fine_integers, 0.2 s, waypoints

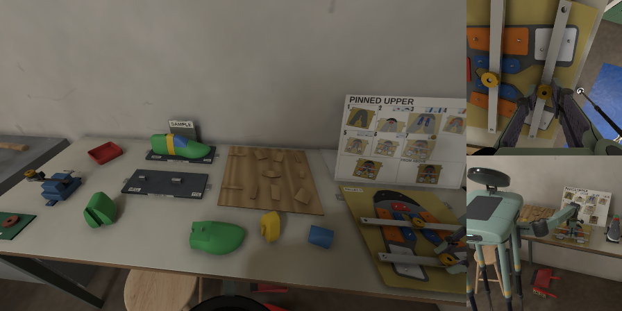R 391 -514 48, 0 0 -100, -100 -8 0, 26. Base. Camera 241 -4 490, 77 -3 -63, -4 -100 0
39076,-51371,4834,23125,-21260,-39,2637,0,0,0

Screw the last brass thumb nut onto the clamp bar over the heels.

38976,-51366,4734,16606,-26673,-39,1207,-1,8,1
